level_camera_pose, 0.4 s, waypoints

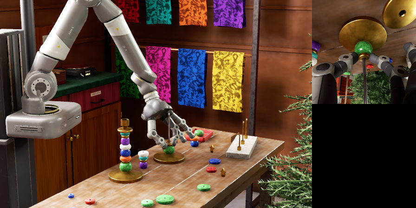R 46 600 1894, 35 86 -37, 80 -7 60, 22, tips 0 -24 175, 30 94 176, 0 21 178, -30 95 176. Camera 669, 0 23 97, 100 0 0
R512650724535586463580493560022t500500500i500500500m500500500r500500500

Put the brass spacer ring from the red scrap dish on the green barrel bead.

R512650724535586463580493560027t500497500i500501500m500503500
